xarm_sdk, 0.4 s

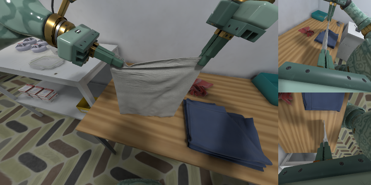R 445 -180 1124, 0 25 -97, -100 -1 0, 2. L 444 59 1119, 0 -86 -51, -100 0 0, 2. Base. Head 0 47. Camera 199 0 1253, 68 0 -73, 0 -100 0
right.set_servo_cartesian([445.0, -179.7, 1123.6, -179.8, 14.4, -89.5])
right.set_gripper_position(15)
left.set_servo_cartesian([444.0, 58.5, 1119.3, -179.6, -59.4, -90.2])
left.set_gripper_position(15)
base.move(0.0, 0.0, 0.0)
head.move(-0.1, 46.9)

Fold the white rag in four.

right.set_servo_cartesian([457.1, -178.5, 1084.0, -180.0, 14.4, -89.5])
right.set_gripper_position(3)
left.set_servo_cartesian([457.7, 56.5, 1076.6, -180.3, -58.2, -89.6])
left.set_gripper_position(0)
base.move(0.0, 0.2, 0.0)
